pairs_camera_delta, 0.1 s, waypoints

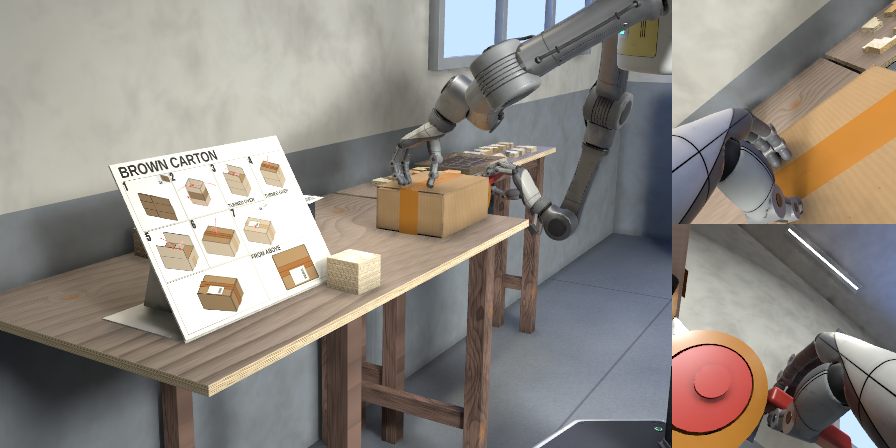R 418 -123 2316, -83 -13 54, -4 -95 -30, 17, tips 15 30 135, 25 62 134, 7 63 135, -12 64 130. L 194 -103 1974, 0 97 24, 83 13 -54, 46, tips 13 -19 134, 25 -82 135, 6 -82 135, -12 -83 131. Base. Camera 485, 0 -97 -24

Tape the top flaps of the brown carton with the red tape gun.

R: position x=-3 y=+0 z=-5 rotation rx=-0.5 ry=-0.2 rz=+0.1 grip=-15 thumb thumb_x=-4 thumb_y=+32 thumb_z=-12 index index_x=-1 index_y=-10 index_z=-3 middle middle_x=-1 middle_y=-8 middle_z=-4 ring ring_x=+0 ring_y=-5 ring_z=-2 | L: position x=+0 y=+6 z=+0 rotation rx=+0.9 ry=-0.4 rz=+0.9 grip=+3 thumb thumb_x=-1 thumb_y=+3 thumb_z=+1 index index_x=+0 index_y=+1 index_z=+0 middle middle_x=+0 middle_y=+0 middle_z=+0 ring ring_x=+0 ring_y=+0 ring_z=+0 | base forward=+0 left=+0 turn_left=+0.1
